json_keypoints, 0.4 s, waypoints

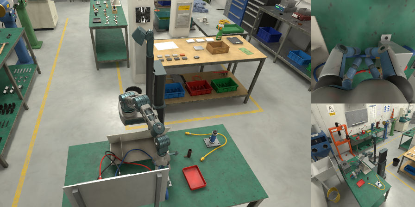R -43 659 58, 0 7 -100, 71 70 6, 24, tips 0 -22 156, 21 0 156, 0 20 156, -20 0 156. Base. Camera 194 1364 1271, -19 -73 -66, -98 22 4
{"arm": {"points": [-43.8, 649.9, 177.2, -58.7, 643.3, 56.3, -27.8, 674.0, 58.7], "thumb": [0.0, -22.4, 156.2], "index": [20.7, 0.0, 156.1], "middle": [0.0, 20.2, 156.1], "ring": [-19.6, 0.0, 155.7]}, "base": [0.0, 0.0, 0.000]}

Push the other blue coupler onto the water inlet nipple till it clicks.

{"arm": {"points": [-43.8, 649.8, 176.9, -64.5, 638.0, 55.6, -22.1, 679.9, 59.0], "thumb": [0.0, -27.4, 157.5], "index": [28.7, 0.0, 157.2], "middle": [0.0, 29.8, 157.2], "ring": [-28.4, 0.0, 157.8]}}
